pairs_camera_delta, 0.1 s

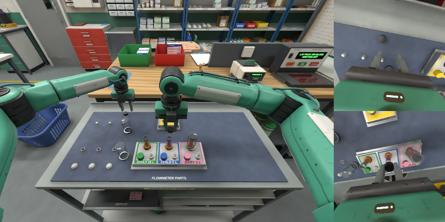R 15 69 531, 0 76 65, 100 1 -1, 26. L -229 -13 757, 1 75 66, 100 0 -1, 42. Base. Head 0 41. Camera 570, 0 -75 -66

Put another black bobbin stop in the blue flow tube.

R: position x=-4 y=+12 z=+3 rotation rx=-0.2 ry=-0.1 rz=+0.0 grip=-9 | L: position x=-24 y=-1 z=+32 rotation rx=+0.3 ry=-0.1 rz=+0.1 | base forward=+0 left=+0 turn_left=+0.0
